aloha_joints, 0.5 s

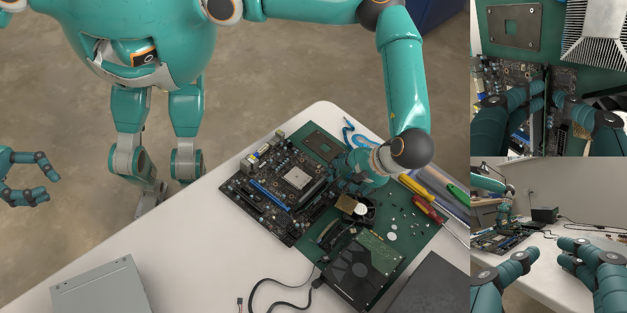R joints 57 59 -25 111 -56 34 -148, 528 -45 181, 23 97 -9, 97 -23 0, 20, tips 0 -19 146, 12 18 146, -12 18 147. L joints 38 102 -29 81 -56 91 43, 367 518 40, -30 -36 -88, 56 68 -47, 9, tips 0 13 145, 12 -13 149, -12 -13 148. Torso joints 353. Camera 930 336 835, -61 -5 -79, -9 100 0
[0.664, 1.781, -0.510, 1.408, -0.983, 1.584, 0.746, 0.07, 0.000, 0.013, 0.145, 0.012, -0.013, 0.149, -0.012, -0.013, 0.148, 0.995, 1.026, -0.439, 1.929, -0.976, 0.595, -2.579, 0.16, 0.000, -0.019, 0.146, 0.012, 0.018, 0.146, -0.012, 0.018, 0.147, 0.353]

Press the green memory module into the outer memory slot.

[0.725, 1.774, -0.490, 1.459, -1.039, 1.577, 0.838, 0.05, 0.000, 0.014, 0.145, 0.012, -0.009, 0.147, -0.012, -0.009, 0.147, 0.994, 1.026, -0.437, 1.929, -0.975, 0.596, -2.580, 0.16, 0.000, -0.019, 0.146, 0.012, 0.018, 0.146, -0.012, 0.018, 0.147, 0.353]
